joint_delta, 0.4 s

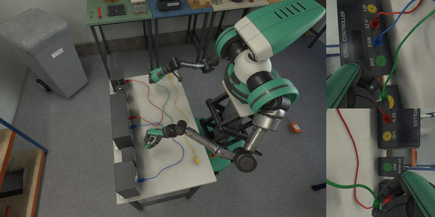R joints 12 23 -8 125 4 -76 -30, 520 -268 902, 36 -55 -76, 83 56 -1, 2, tips 15 35 124, 16 60 125, 6 45 62, -10 42 56, -22 41 51. L joints 39 38 -37 104 21 -58 -26, 620 193 902, 57 44 -69, -59 80 2, 2, tips 15 -35 124, 16 -61 125, 6 -44 65, -10 -42 58, -22 -41 53. Torso joints 249. Base. Camera 620 569 1801, -12 -55 -83, -98 21 0

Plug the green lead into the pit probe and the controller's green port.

R542555495430691596352498t502514495i502486495m500500500r500500500l500500500 L519516473490607566389498t501493499i501506498m500500501r500500500l500500500 B500500500
